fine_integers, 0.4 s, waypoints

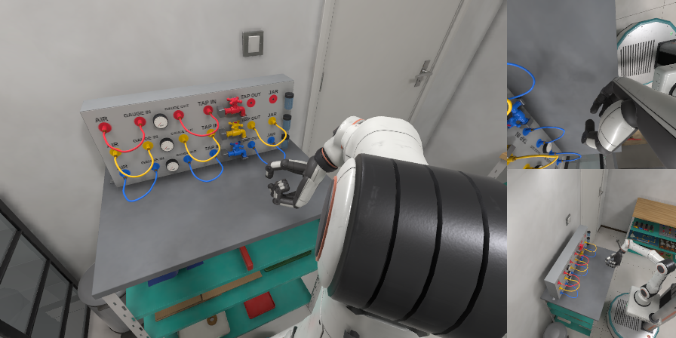R 501 -129 107, 69 67 -27, -30 -7 -95, 6, tips 25 47 155, 25 87 156, 9 62 106, -14 57 94, -31 56 85. Base. Head -23 38. Camera 19 122 586, 72 -31 -62, -40 -92 0
50067,-12914,10729,-16583,8594,-4502,616,2481,4684,15497,2547,8671,15640,869,6190,10550,-1398,5693,9373,-3055,5564,8493,0,0,0,-4094,6718

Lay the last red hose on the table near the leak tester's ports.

58839,-19493,12011,-18022,7752,-3917,619,2484,4684,15496,2538,8654,15627,849,6218,10575,-1401,5691,9377,-3027,5566,8501,1,3,1,-4088,6719
